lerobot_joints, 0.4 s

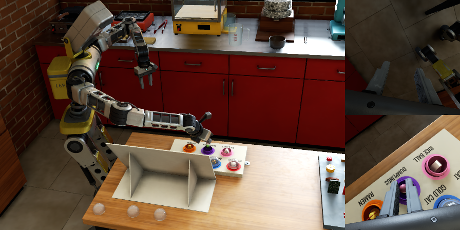R joints 85 46 -103 53 -51 49 -57, 631 -323 927, 41 44 -80, 73 -68 0, 13. L joints 102 52 -106 130 -89 80 22, 330 172 973, 0 0 -100, -82 -57 0, 45. Torso joints 441. Base. Camera 514 -1775 2034, -2 84 -55, 100 -2 -7
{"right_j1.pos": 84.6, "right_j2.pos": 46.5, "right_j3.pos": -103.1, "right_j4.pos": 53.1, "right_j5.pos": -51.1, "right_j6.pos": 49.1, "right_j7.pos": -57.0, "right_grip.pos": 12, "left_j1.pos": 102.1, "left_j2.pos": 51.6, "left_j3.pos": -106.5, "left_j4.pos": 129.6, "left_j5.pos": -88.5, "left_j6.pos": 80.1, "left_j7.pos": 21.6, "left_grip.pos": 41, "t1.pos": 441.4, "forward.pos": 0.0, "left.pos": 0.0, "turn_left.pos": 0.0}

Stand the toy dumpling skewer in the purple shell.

{"right_j1.pos": 80.2, "right_j2.pos": 44.4, "right_j3.pos": -101.5, "right_j4.pos": 49.2, "right_j5.pos": -49.7, "right_j6.pos": 47.6, "right_j7.pos": -60.6, "right_grip.pos": 3, "left_j1.pos": 102.1, "left_j2.pos": 51.6, "left_j3.pos": -106.5, "left_j4.pos": 129.6, "left_j5.pos": -88.5, "left_j6.pos": 80.1, "left_j7.pos": 21.5, "left_grip.pos": 41, "t1.pos": 441.4, "forward.pos": 0.0, "left.pos": 0.0, "turn_left.pos": 0.0}
